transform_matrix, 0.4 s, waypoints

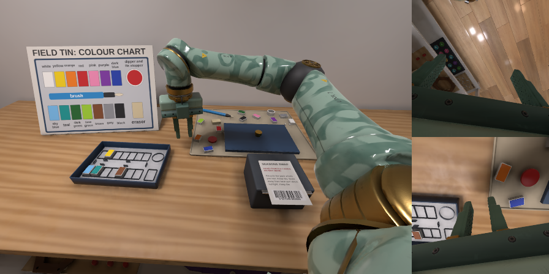R 559 -318 63, 0 0 -100, -56 -83 0, 26. L 338 308 105, -2 0 -100, 0 100 0, 110. Base. Head -46 37. Camera 221 -63 368, 55 -57 -61, -72 -69 0
right matrix: 0.830 -0.557 0.000 0.559 -0.557 -0.830 0.004 -0.318 -0.002 -0.004 -1.000 0.063; gripper: 0.026
left matrix: -1.000 -0.002 -0.024 0.338 -0.002 1.000 -0.002 0.308 0.024 -0.002 -1.000 0.105; gripper: 0.110
base: 0.000 0.000 0.000
head: -0.808 0.654

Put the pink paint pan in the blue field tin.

right matrix: 0.931 -0.366 -0.001 0.527 -0.366 -0.931 -0.005 -0.463 0.001 0.005 -1.000 0.061
left matrix: -1.000 -0.002 -0.023 0.338 -0.002 1.000 -0.001 0.308 0.023 -0.001 -1.000 0.105
